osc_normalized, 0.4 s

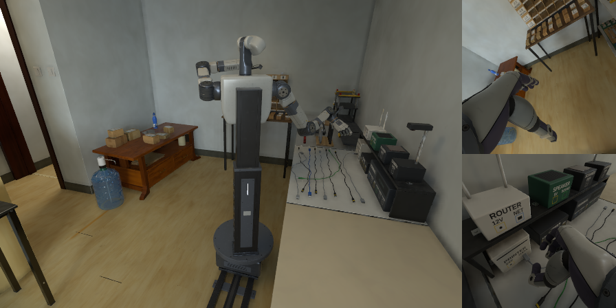R 245 -807 174, 10 -57 -82, -99 -17 0, 17, tips 17 25 106, 17 69 108, 7 44 74, -10 40 66, -21 39 60. L 517 -71 481, 0 0 -100, -100 0 0, 96, tips 15 12 123, 21 -106 124, 4 -106 125, -13 -107 122, -28 -104 102. Base. Camera -1368 170 719, 92 -5 -39, -6 -100 -1

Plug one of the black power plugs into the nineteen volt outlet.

[0.075, 0.099, -0.213, 0.051, 0.015, 0.433, 0.73, -0.001, -0.002, 0.005, 0.002, -0.017, -0.002, 0.000, 0.000, 0.006, 0.001, 0.000, 0.009, -0.002, 0.007, 0.000, 0.000, 0.000, 0.000, 0.000, 0.000, 0.000, -1.00, 0.000, 0.000, 0.000, 0.000, 0.000, 0.000, 0.000, 0.000, 0.000, 0.000, 0.000, 0.000, 0.000, 0.000, 0.000, 0.000, 0.000, 0.000]
